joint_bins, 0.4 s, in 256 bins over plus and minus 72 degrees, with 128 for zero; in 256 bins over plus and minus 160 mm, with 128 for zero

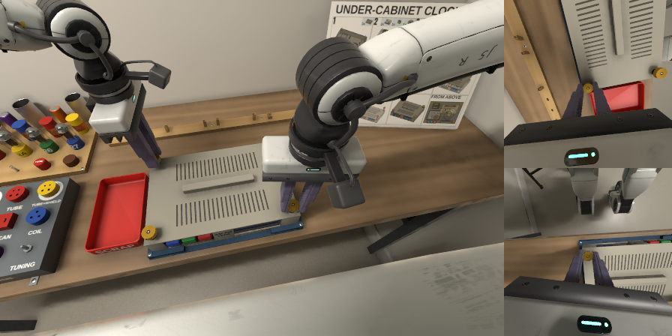R joints 109 37 -106 132 -81 77 102, 305 -122 84, 0 0 -100, 18 98 0, 24. L joints 120 28 -128 99 -65 66 144, 469 152 86, 0 0 -100, -100 4 0, 23. Torso joints 326. Base. Head -10 55. Camera 141 -13 464, 56 -10 -82, -17 -99 0

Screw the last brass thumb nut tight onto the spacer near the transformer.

128 128 128 128 128 128 128 67 121 132 138 128 120 135 51 1 128 128 128 128 128 128
